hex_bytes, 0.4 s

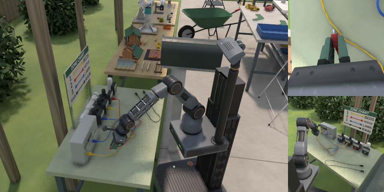R -163 1150 1159, -43 89 -15, -24 4 97, 13. Base. Camera 2061, 1 56 83, 100 -2 0

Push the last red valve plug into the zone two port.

9838119386A5829AFBFFF800800800
